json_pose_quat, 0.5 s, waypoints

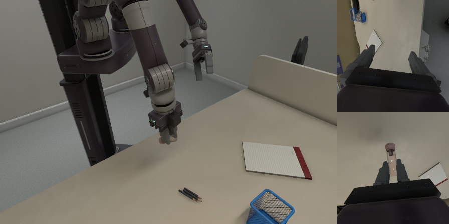R 375 -451 144, 8 12 -99, 58 80 14, 23. L 487 -97 204, 16 -64 -75, -39 66 -65, 94. Camera 450 -977 604, -12 82 -56, 99 12 -3
{"right": {"position": [0.375, -0.451, 0.144], "rotation": [0.017, 0.310, 0.948, 0.069], "gripper": 0.023}, "left": {"position": [0.487, -0.097, 0.204], "rotation": [0.004, -0.214, 0.910, -0.354], "gripper": 0.094}}

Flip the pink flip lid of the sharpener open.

{"right": {"position": [0.394, -0.395, 0.147], "rotation": [0.024, 0.541, 0.824, 0.166], "gripper": 0.000}, "left": {"position": [0.520, -0.134, 0.195], "rotation": [0.072, -0.045, 0.941, -0.328]}}
